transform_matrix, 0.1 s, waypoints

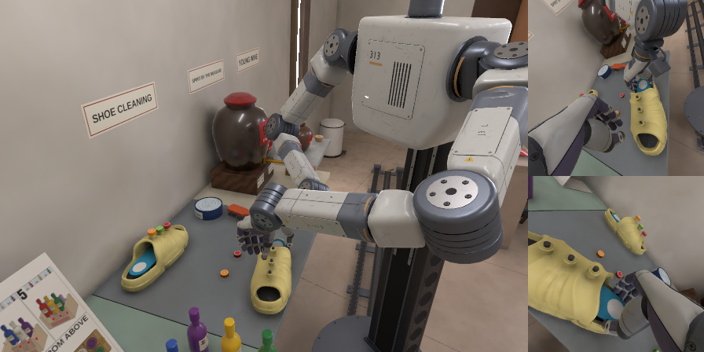R 327 -168 842, -4 -4 -100, 79 -61 0, 50, tips 15 14 125, 21 79 125, 4 78 125, -13 73 122, -27 75 109. L 450 -28 971, 0 0 -100, 15 99 0, 8, tips 15 -35 125, 21 -59 126, 4 -58 125, -13 -59 122, -27 -61 109. Base. Camera 766 564 1522, -43 -78 -45, -88 48 -1
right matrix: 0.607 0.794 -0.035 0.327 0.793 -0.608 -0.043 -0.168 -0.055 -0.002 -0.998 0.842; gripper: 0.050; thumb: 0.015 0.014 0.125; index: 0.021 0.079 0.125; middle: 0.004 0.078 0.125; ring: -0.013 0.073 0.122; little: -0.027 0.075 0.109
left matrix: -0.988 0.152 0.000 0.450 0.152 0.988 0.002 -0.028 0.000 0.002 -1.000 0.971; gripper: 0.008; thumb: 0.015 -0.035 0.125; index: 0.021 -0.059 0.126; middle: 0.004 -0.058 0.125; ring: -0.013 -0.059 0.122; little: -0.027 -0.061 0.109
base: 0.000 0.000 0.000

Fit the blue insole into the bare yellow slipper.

right matrix: 0.606 0.794 -0.058 0.332 0.790 -0.608 -0.072 -0.163 -0.092 -0.002 -0.996 0.841; gripper: 0.036; thumb: 0.015 0.025 0.122; index: 0.021 0.072 0.124; middle: 0.004 0.074 0.124; ring: -0.012 0.073 0.121
left matrix: -0.988 0.152 0.000 0.450 0.152 0.988 0.001 -0.029 0.000 0.001 -1.000 0.971; gripper: 0.009; thumb: 0.015 -0.035 0.124; middle: 0.004 -0.059 0.126
